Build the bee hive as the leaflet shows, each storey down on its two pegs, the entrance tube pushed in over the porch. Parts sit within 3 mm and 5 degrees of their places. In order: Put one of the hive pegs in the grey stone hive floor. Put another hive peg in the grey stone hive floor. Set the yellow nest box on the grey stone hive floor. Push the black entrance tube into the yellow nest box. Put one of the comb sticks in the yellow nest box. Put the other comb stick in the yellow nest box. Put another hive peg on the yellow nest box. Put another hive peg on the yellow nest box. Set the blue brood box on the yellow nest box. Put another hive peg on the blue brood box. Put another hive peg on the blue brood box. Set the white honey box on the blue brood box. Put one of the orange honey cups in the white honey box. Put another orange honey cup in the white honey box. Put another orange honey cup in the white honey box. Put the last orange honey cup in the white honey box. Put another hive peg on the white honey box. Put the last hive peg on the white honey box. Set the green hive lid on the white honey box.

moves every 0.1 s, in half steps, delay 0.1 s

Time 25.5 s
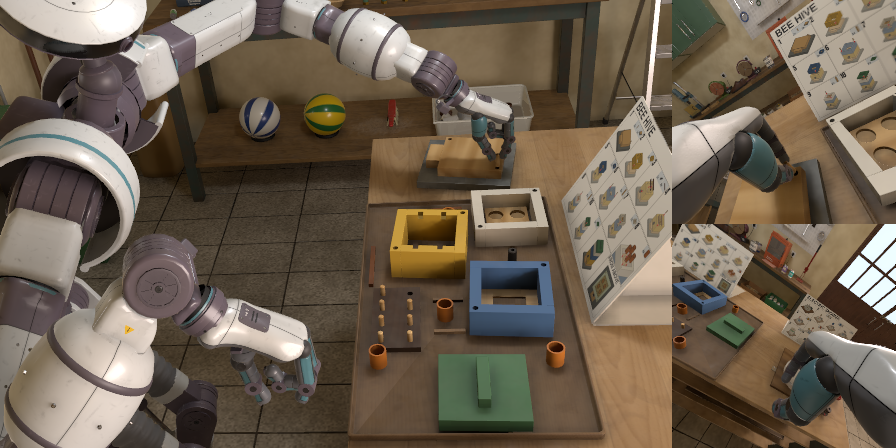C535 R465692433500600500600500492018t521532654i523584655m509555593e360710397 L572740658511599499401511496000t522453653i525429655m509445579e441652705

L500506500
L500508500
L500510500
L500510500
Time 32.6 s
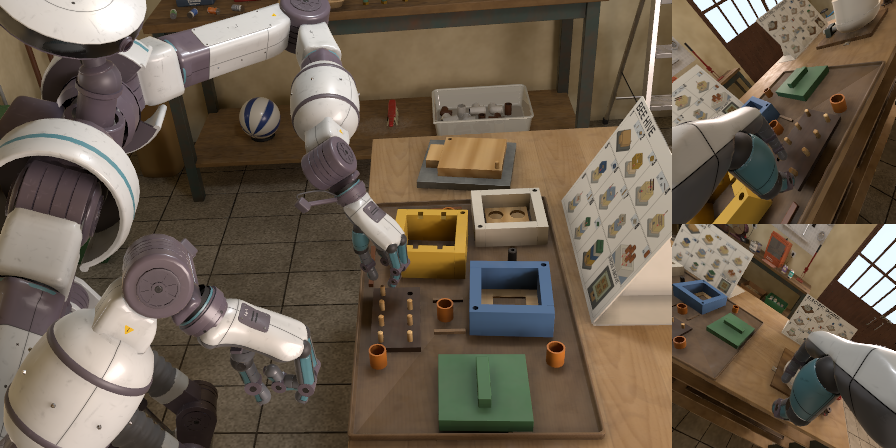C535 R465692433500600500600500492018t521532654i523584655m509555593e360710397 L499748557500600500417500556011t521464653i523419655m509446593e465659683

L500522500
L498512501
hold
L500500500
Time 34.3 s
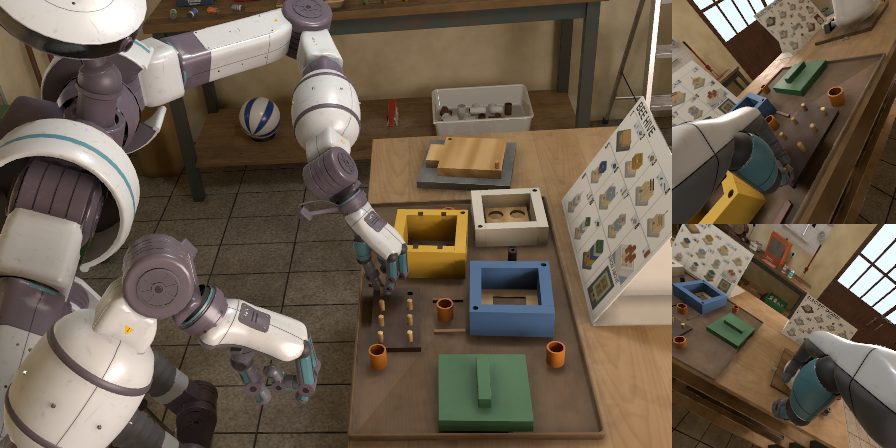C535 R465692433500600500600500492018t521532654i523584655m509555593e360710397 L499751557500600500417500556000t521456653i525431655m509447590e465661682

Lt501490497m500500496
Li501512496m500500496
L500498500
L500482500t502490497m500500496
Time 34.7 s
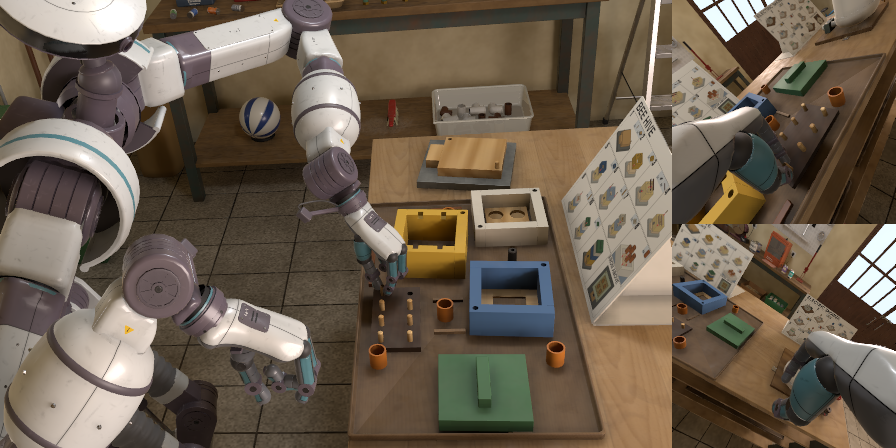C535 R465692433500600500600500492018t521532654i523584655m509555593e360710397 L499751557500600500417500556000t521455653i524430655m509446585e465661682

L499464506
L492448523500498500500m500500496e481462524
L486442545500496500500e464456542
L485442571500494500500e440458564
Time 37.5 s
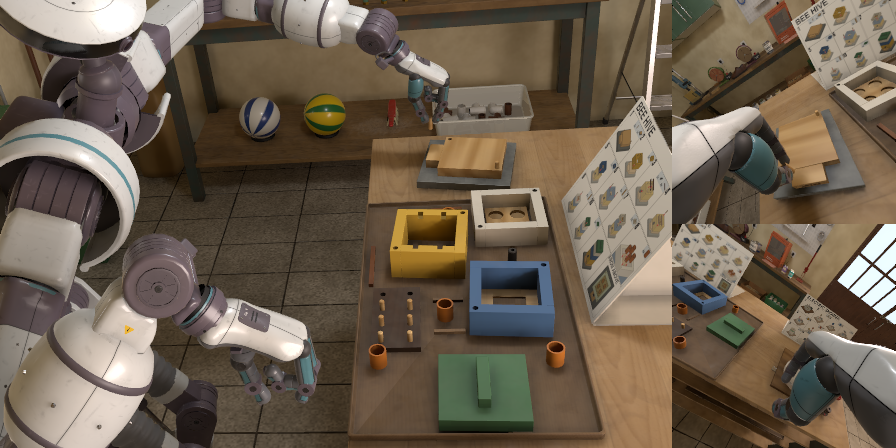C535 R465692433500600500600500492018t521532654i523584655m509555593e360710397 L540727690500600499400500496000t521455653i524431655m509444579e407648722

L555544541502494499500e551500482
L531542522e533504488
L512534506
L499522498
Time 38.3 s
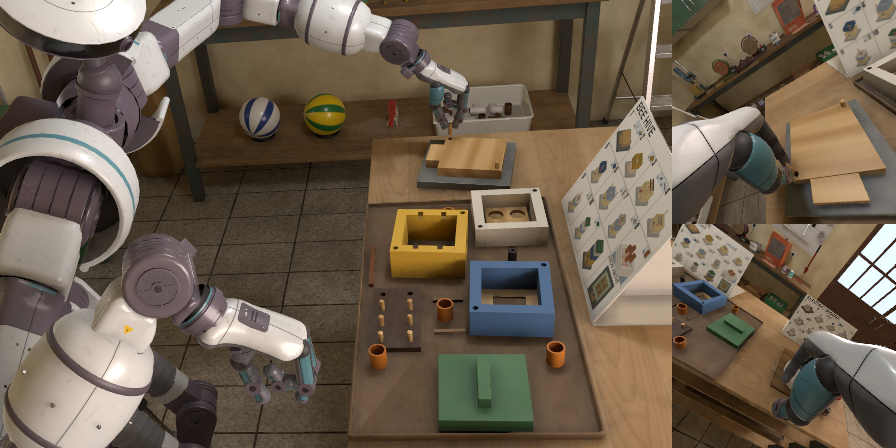C535 R465692433500600500600500492018t521532654i523584655m509555593e360710397 L549737698500600500400500492000t522455653i524430655m509444579e415650719

hold
hold
hold
L497504500502498499500
L497508500500498497500
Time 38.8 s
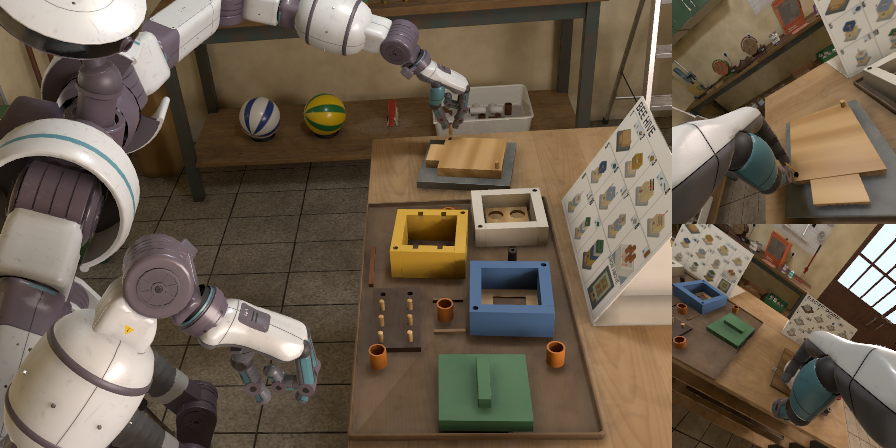C535 R465692433500600500600500492018t521532654i523584655m509555593e360710397 L549737698501600500400501492000t522455653i524430655m509444579e415650719

L497508500500500497500
L498508501500500497500
L497510500500500497500
L497510500500498497500
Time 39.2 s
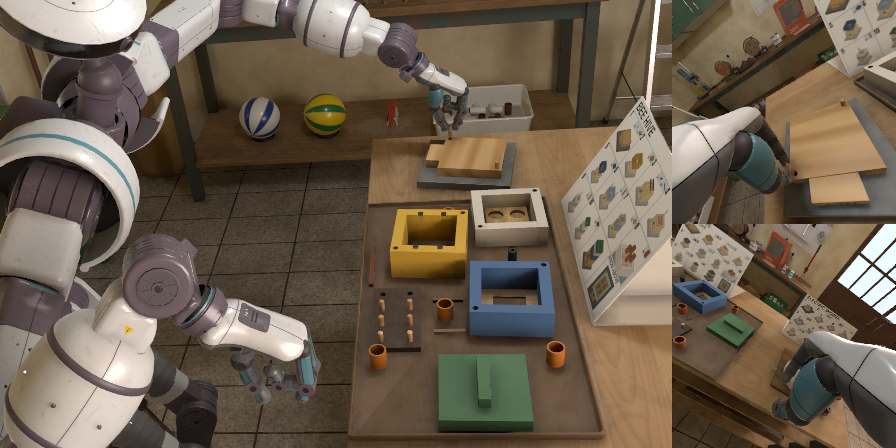C535 R465692433500600500600500492018t521532654i523584655m509555593e360710397 L549739698503600501400503491000t522455653i524430655m509444579e414651719

L500508500
L500508500
L500510500
L500510500
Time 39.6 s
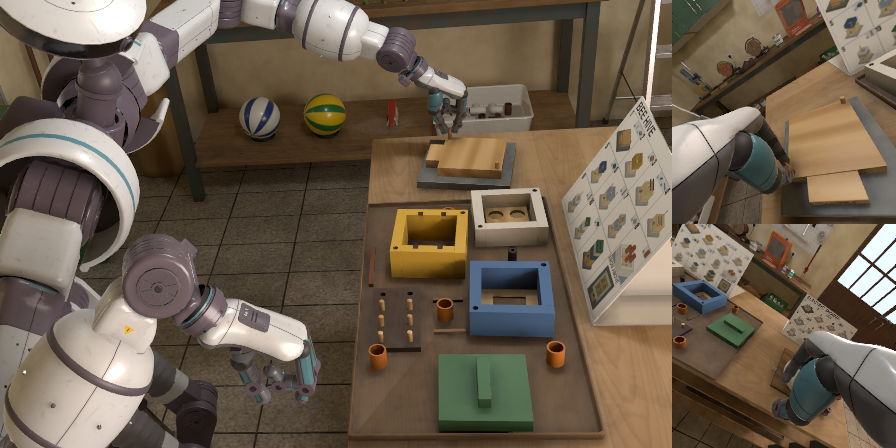C535 R465692433500600500600500492018t521532654i523584655m509555593e360710397 L549741698504600501401504490000t522455653i524430655m509444579e414651719

L500510500
L500510500
L500510500
L500508500
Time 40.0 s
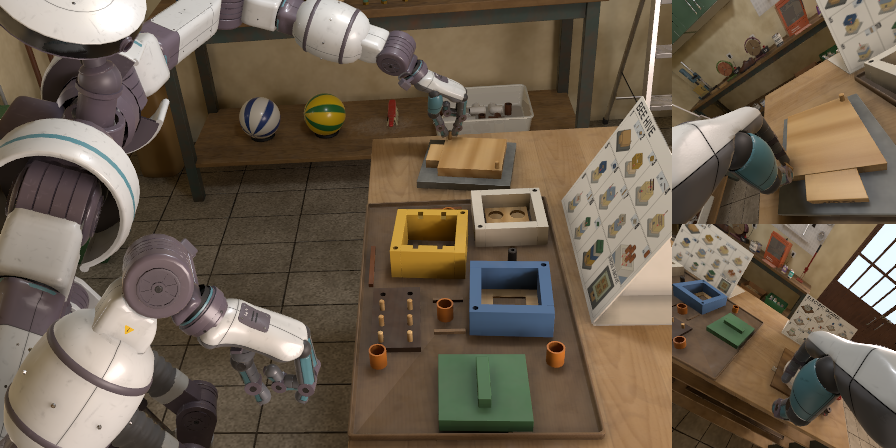C535 R465692433500600500600500492018t521532654i523584655m509555593e360710397 L549743698504600501401504490000t522455653i524430655m509444579e414652719

L500506500
hold
Li502511497
hold
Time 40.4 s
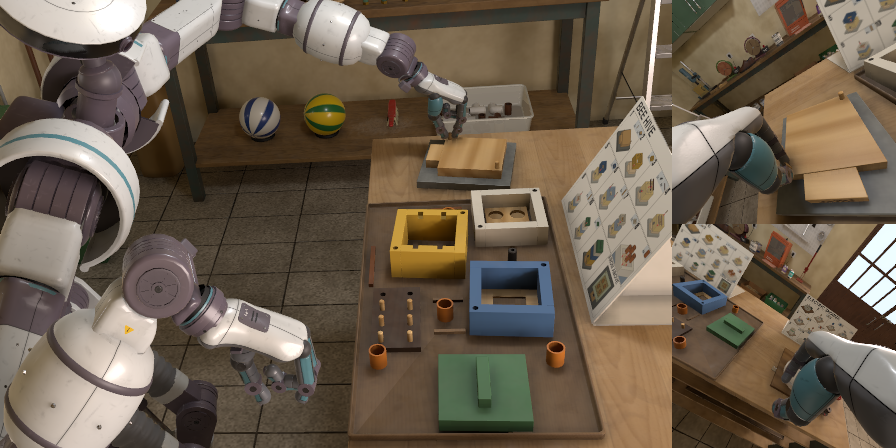C535 R465692433500600500600500492018t521532654i523584655m509555593e360710397 L549744698504600501401504490000t522455653i524431655m509444579e415652719

Lt502492498i501508498
Lt501497499i500503499
Lt500501500i500499500
hold
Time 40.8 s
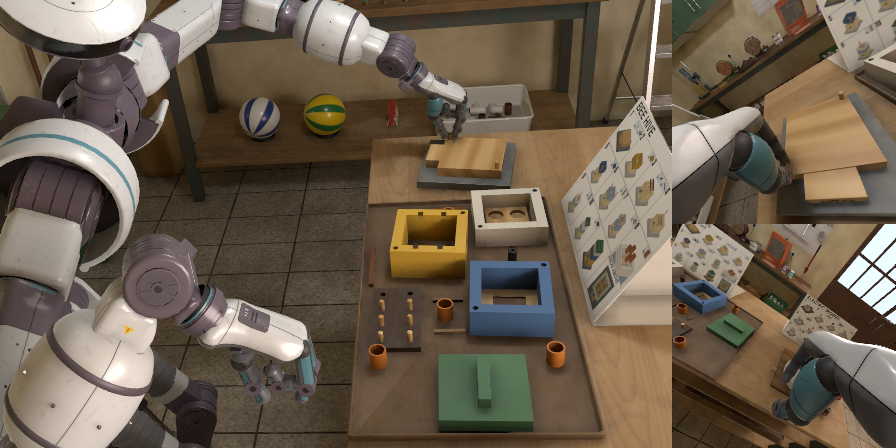C535 R465692433500600500600500492018t521532654i523584655m509555593e360710397 L549744698504600501401504490000t521456653i524430655m509444579e415652719

Li500499500
Lt500501500i499498500
Lt500503500i499496500
Lt500505500i499492499m500501503
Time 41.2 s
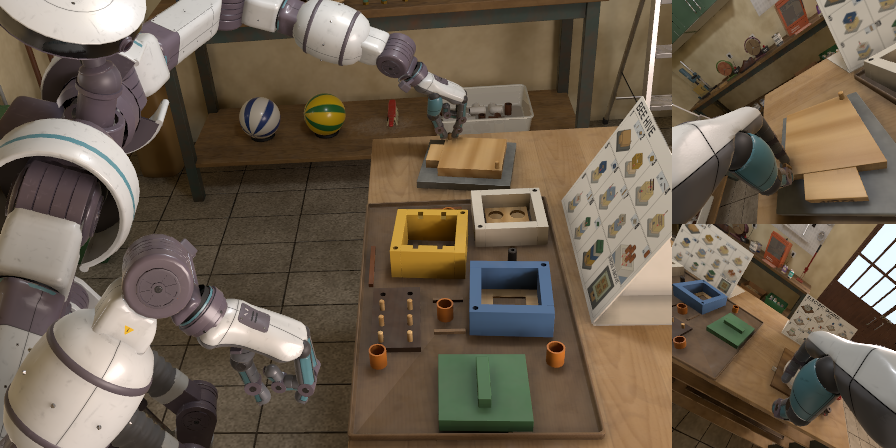C535 R465692433500600500600500492018t521532654i523584655m509555593e360710397 L549744698504600501401504490001t521458653i524429655m509444579e415652719

Lt500505500i499491499m500502505
Lt500502500i499492499m500501509
L500496500i499497500m500499506
L500482500t500499500i500501501m500500504
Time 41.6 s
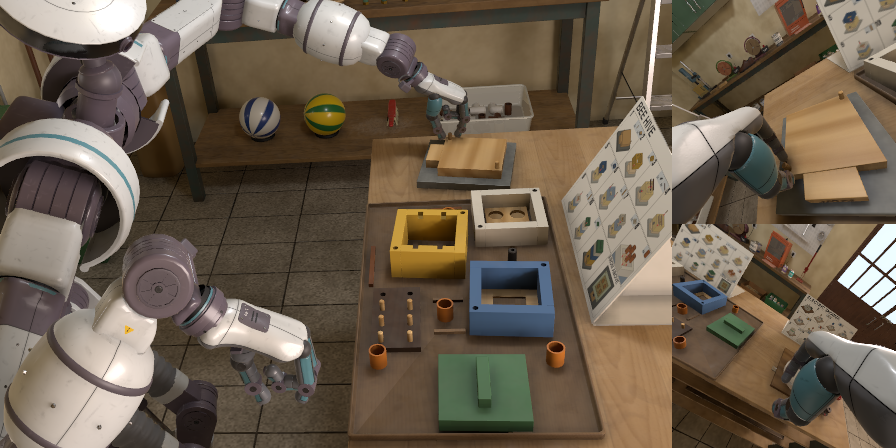C535 R465692433500600500600500492018t521532654i523584655m509555593e360710397 L549744698504600501401504490009t521462653i523420654m509446586e414652719

L499464498i500503501m500500503
L497454490500504500500m500500503
L494454475500510500500m500500503
L489462448500516500500m500500503e494484502
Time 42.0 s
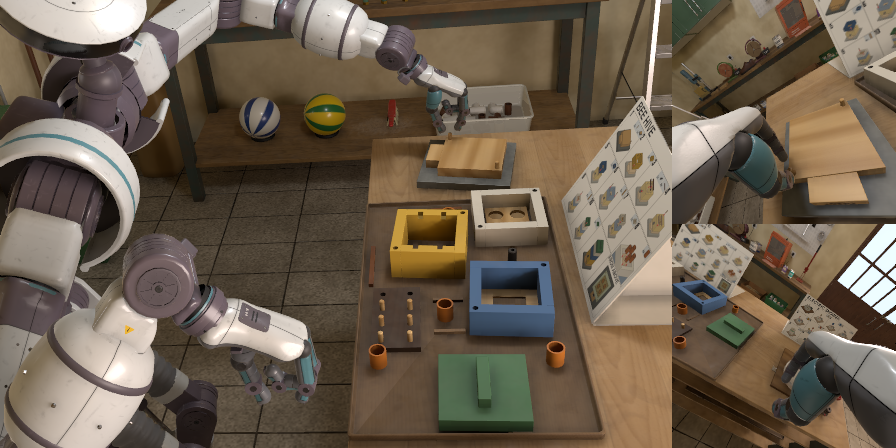C535 R465692433500600500600500492018t521532654i523584655m509555593e360710397 L548737696504600501400504493007t521462653i523422655m509445590e412651720

L485470422501522502500e502482499
L481478407500530503500
L481484407498534501500
L483490416498536501500
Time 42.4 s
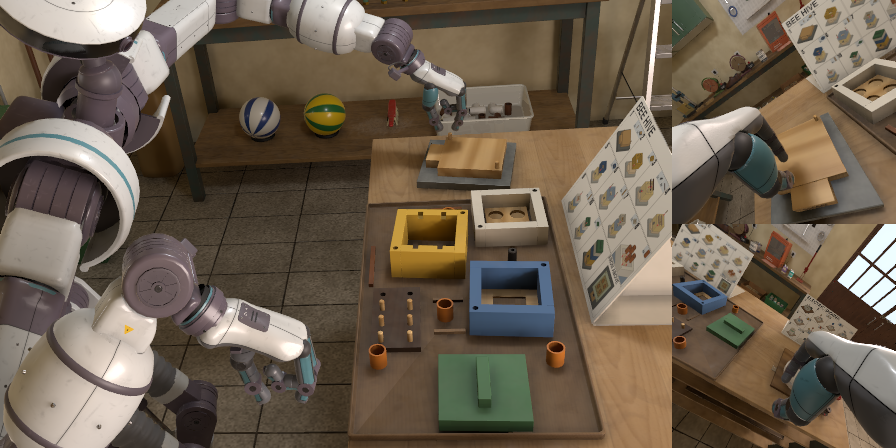C535 R465692433500600500600500492018t521532654i523584655m509555593e360710397 L545730679503600501401503511007t521462653i523423655m509446592e412648720

L483492423500536503500
L485492432500536503500e514494495
L485494436498538501500e515494494
L488494439498538501500e515496494
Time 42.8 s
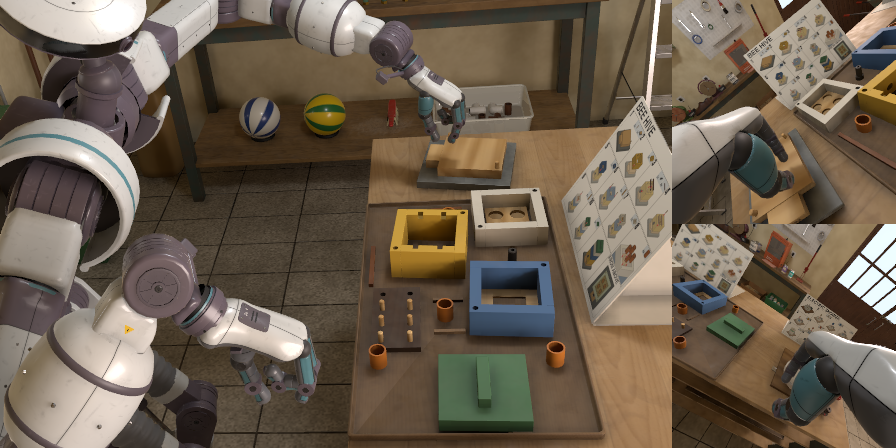C535 R465692433500600500600500492018t521532654i523584655m509555593e360710397 L541729663503600501407502538007t521462653i523423655m509446592e415648719

L490494443498536501500
L490496445498536501500
L489496448498536501500
L489498448500536503500
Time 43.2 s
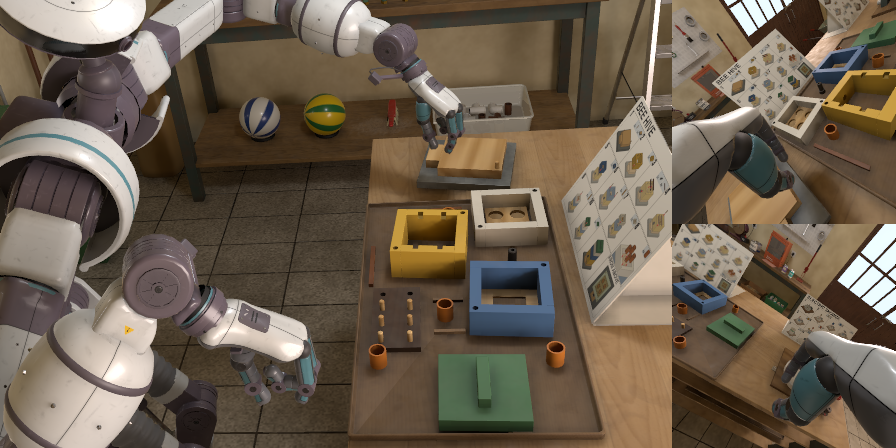C535 R465692433500600500600500492018t521532654i523584655m509555593e359710397 L538727650503600500421502562007t521462653i523423655m509446592e419648717

L489496448500536503500
L489496448500538503500e529500486
L491496450498538501500e531498485
L492496449498536501500
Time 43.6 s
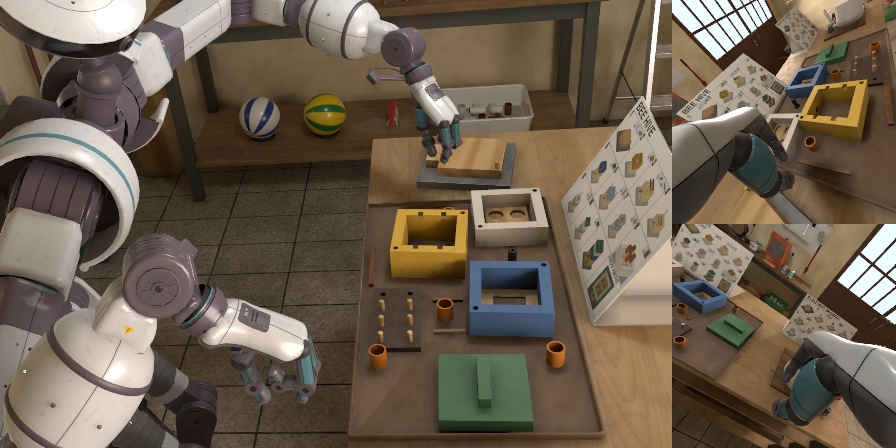C535 R465692433500600500600500492018t521532654i523584655m509555593e359710397 L536726639502600500442501581007t521462653i523423655m509446592e426648714

L488500447500536503500
L489496444501536502500
L489496441501536502500
L488498437500536503500
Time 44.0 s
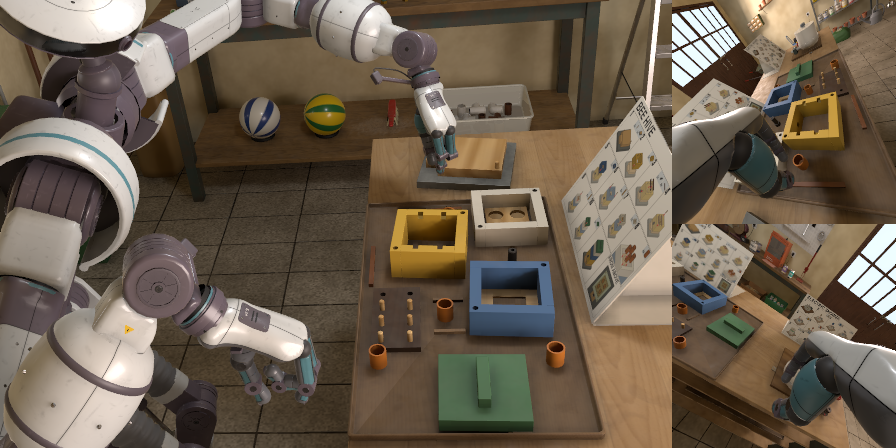C535 R465692433500600500600500492018t521532654i523584655m509555593e359710397 L533725627502600500466501594007t521462653i523423655m509446592e434650710

L488498432500534503500e549500469
L486498423501536502500e553496464
L485498415501536502500e555500460
L483500406500534500500e557502456
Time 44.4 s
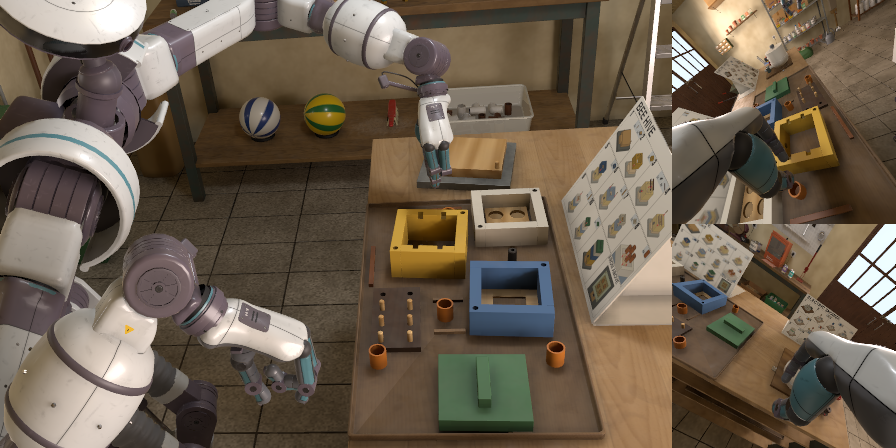C535 R465692433500600500600500492018t521532654i523584655m509555593e360710397 L530725611501600500493500600007t521462653i523423655m509446592e445650702

L482508404500530500500e557504453
L485518422501522502500e550508456
L489528444500516503500e537514466
L494532472498510501500
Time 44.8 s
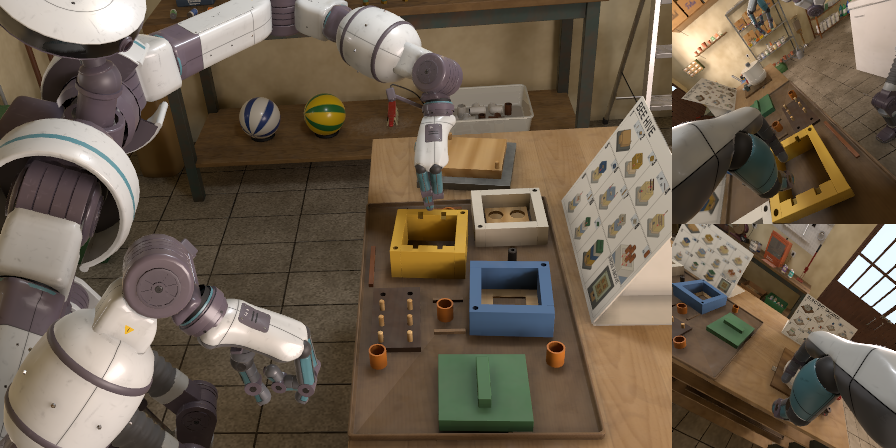C535 R465692433500600500600500492018t521532654i523584655m509555593e359710397 L527727593500600501513499599007t521462653i523423655m509446592e455652693

L497530492
L500518500
hold
hold
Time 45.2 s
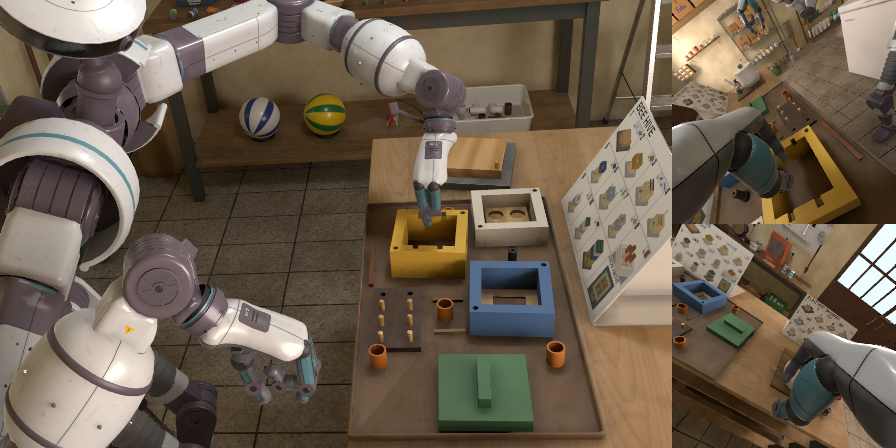C535 R465692433500600500600500492018t521532654i523584655m509555593e359710397 L526733590500600500516500599007t521462653i523423655m509446592e457654692

hold
L500500500500502500500i500499500
Lt500509502i499486501m499499506
L500500500500500500500t500535502i498458497m498484528
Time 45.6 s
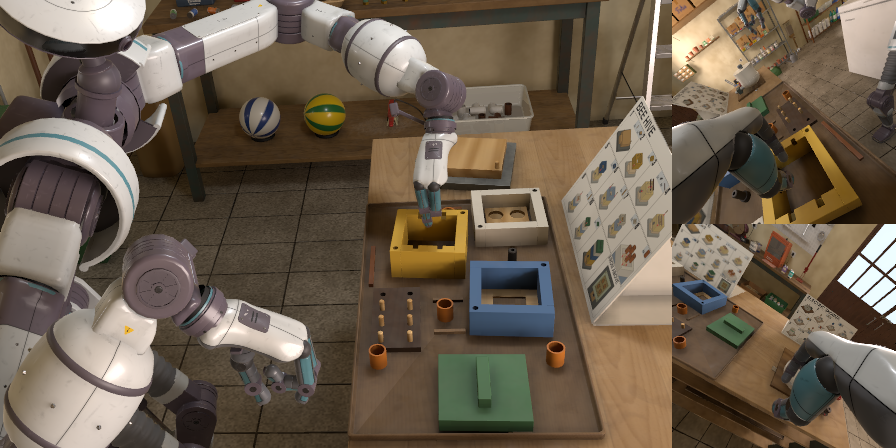C535 R465692433500600500600500492018t521532654i523584655m509555593e359710397 L526733590500600500517500599007t521462653i523422655m509446593e457654692

Lt499560492i500435485m496443546
Lt498567480i502440479m497412536
Lt498548478i504459479m499411510
Lt500527482i507479486
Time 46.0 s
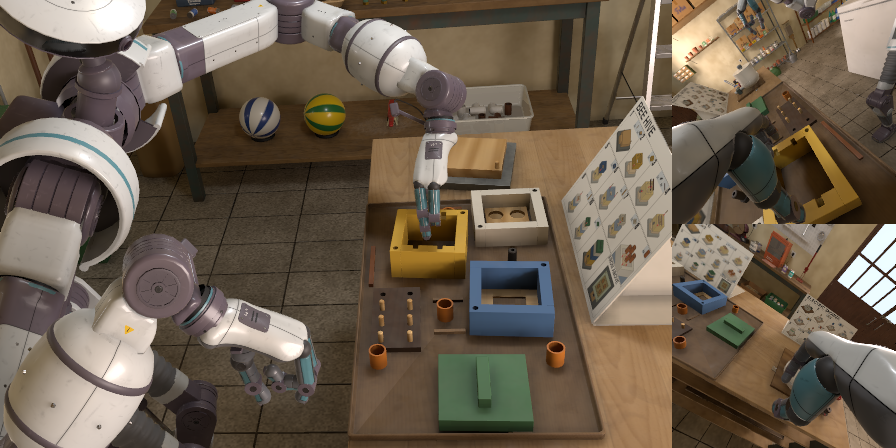C535 R465692433500600500600500492018t521532654i523584655m509555593e359710397 L526733590500600500517500599119t520527645i523355640m505378642e457654692

Lt502510491m501476491
Lt502504496
Lt501502498
hold
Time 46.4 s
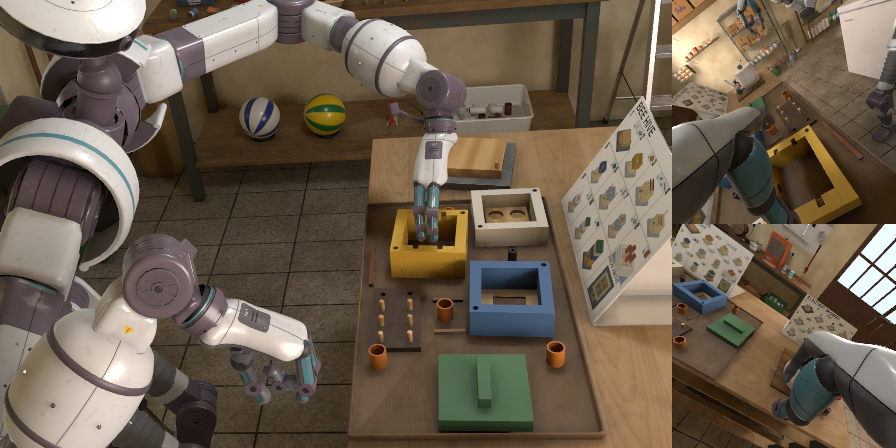C535 R465692433500600500600500492018t521532654i523584655m509555593e359710397 L526733590500600500517500599119t521544631i530341630m506340632e457654692

L500504500t500497501i500502503m500503503
L500520500
L500538500
L500546500499500498500e503518498
L502544499e503516498
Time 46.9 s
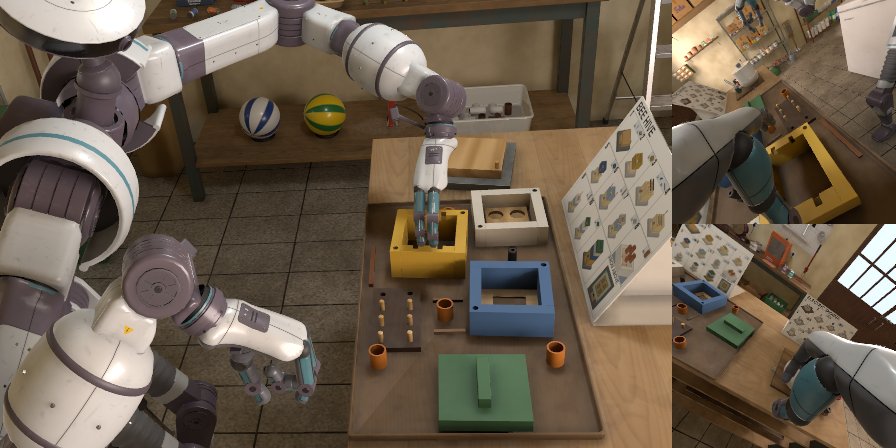C535 R465692433500600500600500492018t521532654i523584655m509555593e359710397 L526738590500600500517500599119t521541632i530343633m506343634e457657691

L500534500e502514499
L499522498e502510496
hold
L500502500
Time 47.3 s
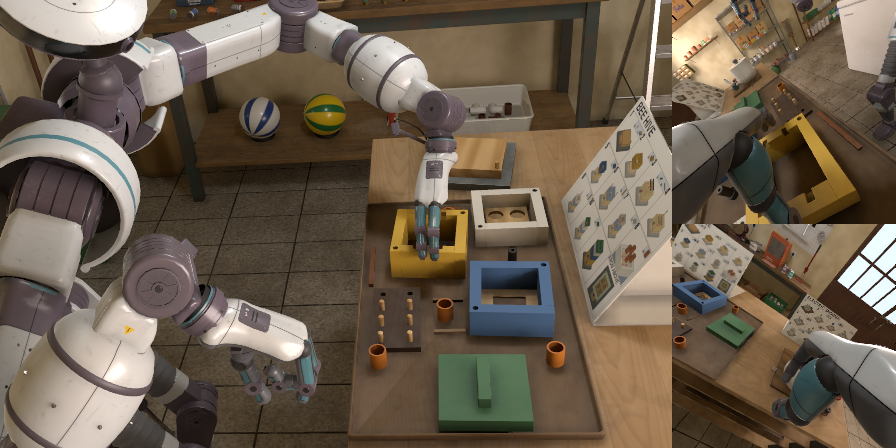C535 R465692433500600500600500492018t521532654i523584655m509555593e360710397 L526745590500600500517500599119t521541632i530343633m506343635e458660691

hold
Lt500497504i500505504m500504504
L500500500t500496506i500506505m500505505
Lt500496506i500506505m500505505
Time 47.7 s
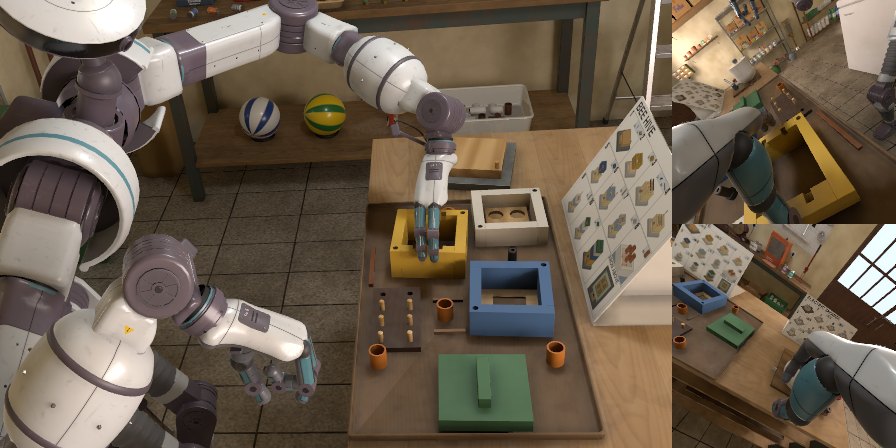C535 R465692433500600500600500492018t521532654i523584655m509555593e359710397 L526745590501600500517500599119t521539634i530345635m506344636e457660691

Lt500495504i500505504m500506504
Lt500496503i500505504m500506504
Li500504504m500505504
Lt500498501i500504504m500504504
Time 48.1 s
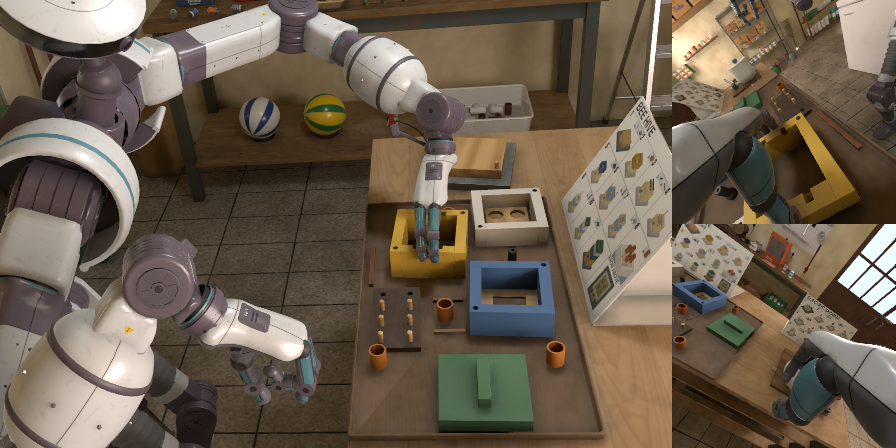C535 R465692433500600500600500492018t521532654i523584655m509555593e359710397 L526745590501600500517500599119t521534640i529352641m506352642e457660691

Lt500498501i500505504m500504504
Li500501500m500505504
Lt500498501m500501500
Lt500498501m500499499
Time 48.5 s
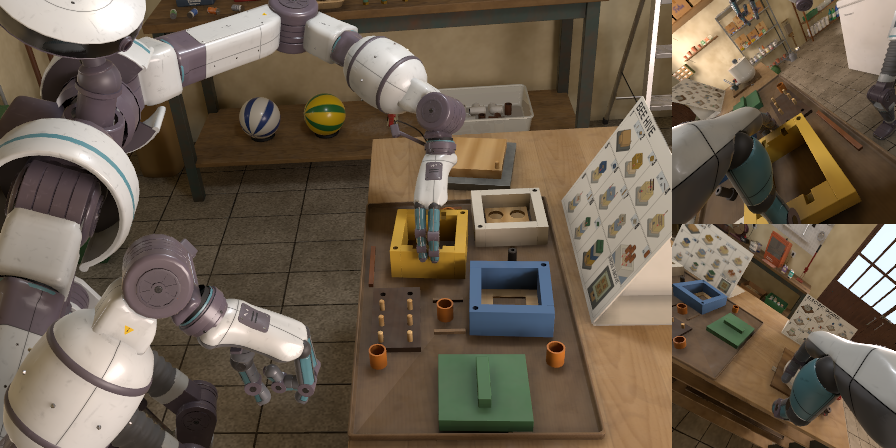C535 R465692433500600500600500492018t521532654i523584655m509555593e359710397 L526745590501600500517500599119t521531642i529354643m506355647e457660691

Lt500496502
Lt500495503
hold
Lt500492503i500506503m500506502
Lt501482506i500513505m500510502
Lt501473508i500519507m500513503
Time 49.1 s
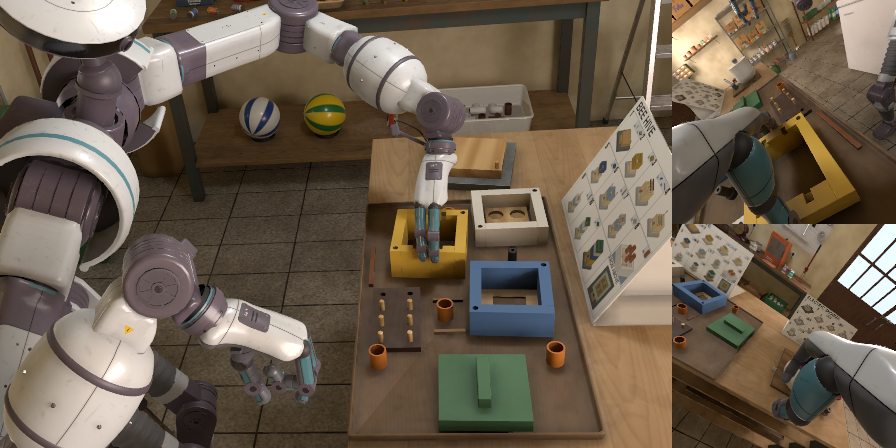C535 R465692433500600500600500492018t521532654i523584655m509555593e359710397 L526745590501600500517500599119t521527644i530355643m506355645e457660691

Lt501473508
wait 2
L500482500500498500500
L500462503500494500500m500512503
L505440511500484500500e481466521
L508428521500472500500e473456527
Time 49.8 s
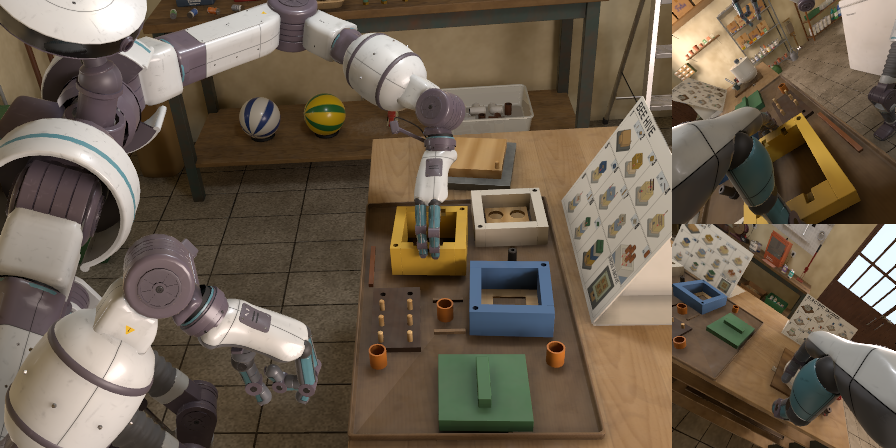C535 R466692433500600500600500492018t521532654i523584655m509555593e360710397 L527740591501600500513500599119t522525644i530355643m506355646e456656693

L511428532500466500500e465458533
L513436538499464498500e460462534
L512452541500464500500e462470530
L518454541500464500500e465470526
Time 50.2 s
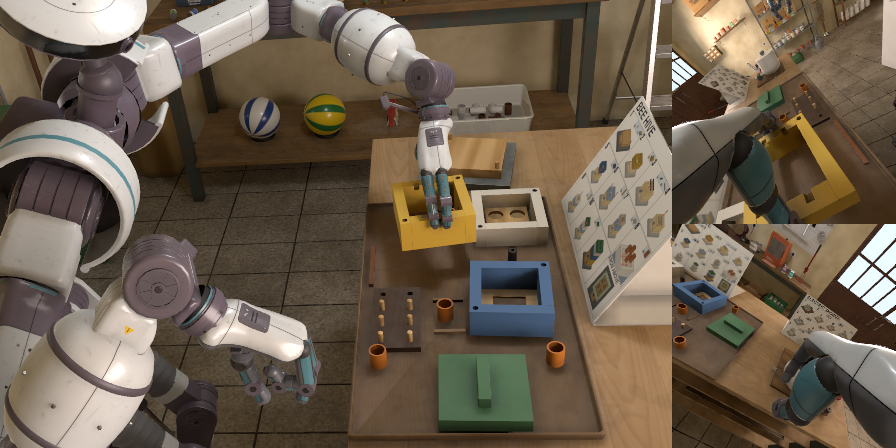C535 R465692433500600500600500492018t521532654i523584655m509555593e360710397 L529726598501600500487500599119t522525644i530355643m506356646e447648700

L515466541500464500500e465476526
L513472538500464500500e468474521
L512474536499464498500
L513474535499464498500
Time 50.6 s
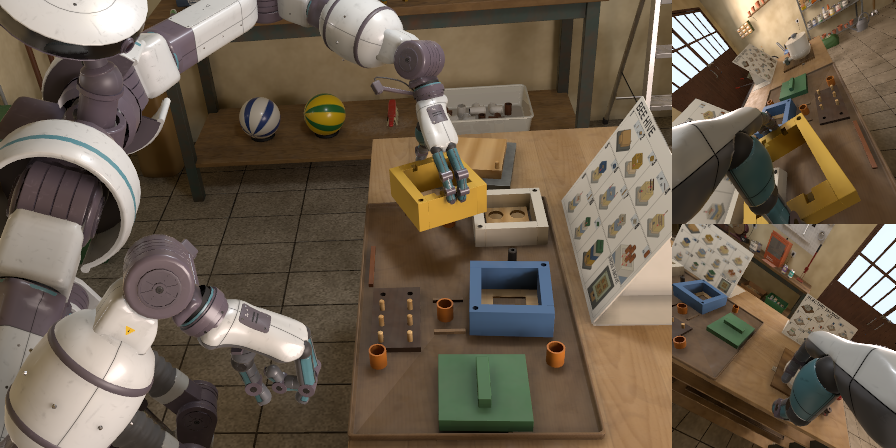C535 R465692433500600500600500492018t521532654i523584655m509555593e360710397 L533719606500600500460500592119t522525644i530355643m506356646e440642705

L512486536500464500500
L513482535500464500500e477476512
L511484532500464500500t499476507
L510486530502464499500
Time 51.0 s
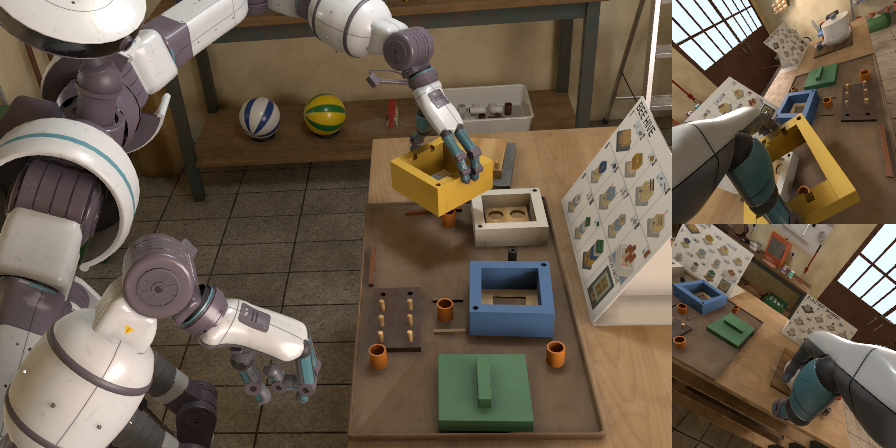C535 R465692433500600500600500492018t521532654i523584655m509555593e360710397 L535716614500600500436500577119t522525644i530355643m506356646e435638708

L510488530502464499500
L510490530502464499500
L510490530500464500500e486484505
L511490529500464500500e490482503
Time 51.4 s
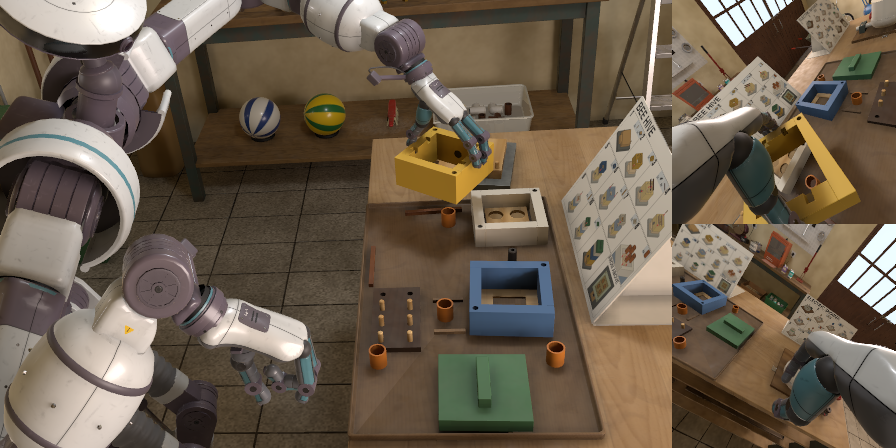C535 R465692433500600500600500492018t521532654i523584655m509555593e360710397 L538714621500600500418500557119t521526644i530356643m506356646e431635710

L510490527502464499500
L508496528502464499500
L510494527502464499500
L510492527502464499500
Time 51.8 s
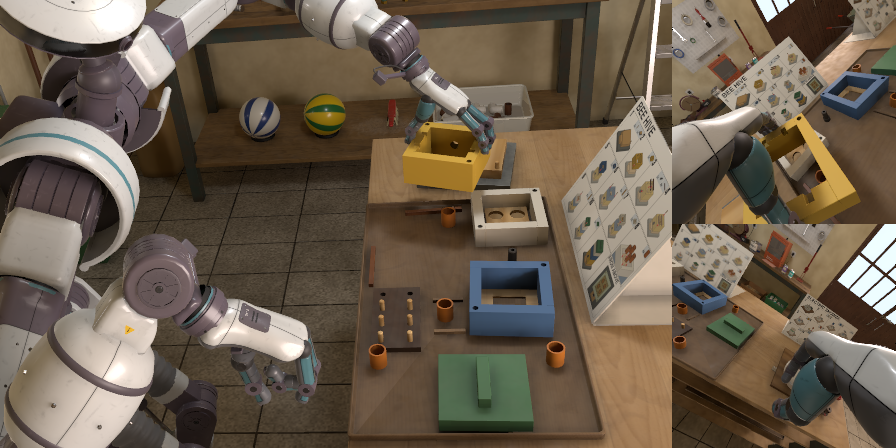C535 R465692433500600500600500492018t521532654i523584655m509555593e359710397 L540713628500600500405500532119t521526644i530356643m506356646e430634710

L510494527500464500500e500496500
L510496527500464500500e503490498
L510496527502464499500
L510492527502464499500
